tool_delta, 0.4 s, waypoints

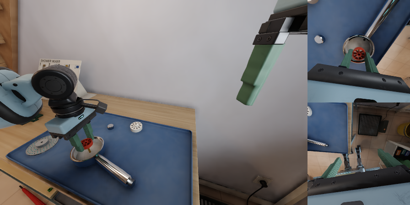R 192 60 132, 0 100 0, 100 0 0, 110. L -230 281 239, -1 100 0, -17 0 -98, 36. Base. Camera 346, 0 48 88, 100 0 0

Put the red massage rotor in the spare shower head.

R500500500 L500500510500500500494 B500500500
